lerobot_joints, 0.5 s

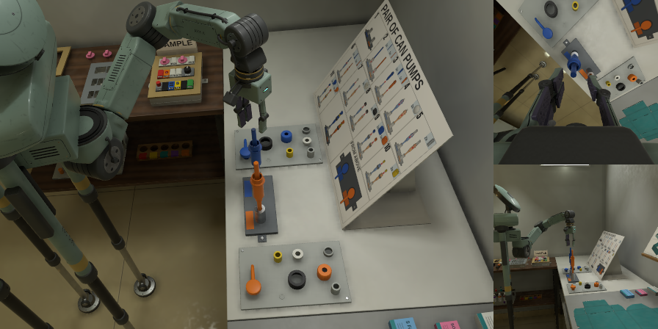R joints -58 116 65 106 -122 -104 -99, 629 -26 290, 0 0 -100, 64 -76 0, 42. Torso joints 621. Base. Camera 505 -793 1053, 8 64 -77, 98 -20 -7
{"j1.pos": -57.6, "j2.pos": 115.5, "j3.pos": 64.8, "j4.pos": 106.0, "j5.pos": -122.4, "j6.pos": -104.4, "j7.pos": -98.6, "grip.pos": 35, "t1.pos": 620.6, "forward.pos": 0.0, "left.pos": 0.0, "turn_left.pos": 0.0}

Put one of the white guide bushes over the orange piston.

{"j1.pos": -43.5, "j2.pos": 117.8, "j3.pos": 67.9, "j4.pos": 98.8, "j5.pos": -122.0, "j6.pos": -104.8, "j7.pos": -101.3, "grip.pos": 35, "t1.pos": 620.2, "forward.pos": 0.0, "left.pos": 0.0, "turn_left.pos": 0.0}
